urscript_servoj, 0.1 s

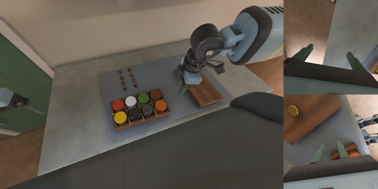R joints 143 63 -115 131 -87 80 -3, 397 -274 95, 0 -1 -100, -93 37 0, 38. L joints -3 134 20 116 116 -56 39, 455 337 119, -1 0 -100, 0 -100 0, 110. Torso joints 336. Base. Head -19 58. Camera 202 -22 462, 50 -17 -85, -32 -95 0
servoj([2.4892, 1.0963, -2.0045, 2.2840, -1.5201, 1.3892, -0.0485]) # right
rq_move(166) # right
servoj([-0.0563, 2.3437, 0.3457, 2.0258, 2.0309, -0.9826, 0.6847]) # left
rq_move(0) # left
set_torso([0.336])
set_base([0.000, 0.000, 0.0000])
set_head([-0.3299, 1.0151])

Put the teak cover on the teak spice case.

servoj([2.5068, 1.2092, -2.0243, 2.2134, -1.5182, 1.4238, -0.3397]) # right
servoj([-0.0578, 2.3447, 0.3458, 2.0253, 2.0304, -0.9821, 0.6851]) # left
set_base([0.000, 0.000, 0.0002])
